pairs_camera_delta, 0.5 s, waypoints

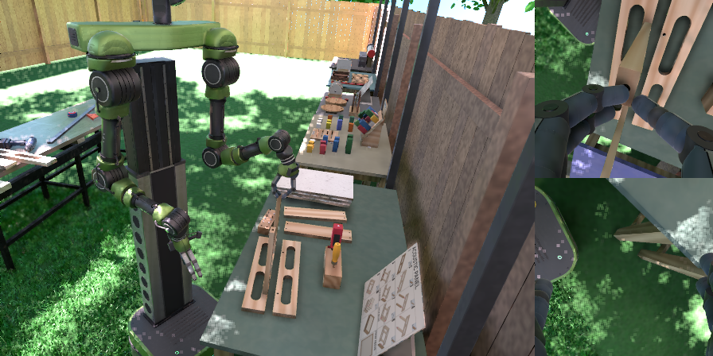R -297 348 1376, 26 92 30, 50 14 -86, 126, tips 0 -75 146, 12 74 147, -12 74 147. L 56 71 1512, -27 91 32, 96 25 10, 8, tips 0 16 146, 12 -4 141, -12 -14 147. Base. Camera 1867, 6 -89 -46

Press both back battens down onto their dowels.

R: position x=+4 y=+0 z=+0 rotation rx=+0.0 ry=-0.1 rz=+0.2 | L: position x=+3 y=-32 z=-34 rotation rx=+0.2 ry=+1.0 rz=+1.4 grip=+12 thumb thumb_x=+0 thumb_y=+0 thumb_z=+0 index index_x=+0 index_y=-24 index_z=+12 middle middle_x=+0 middle_y=+0 middle_z=+0
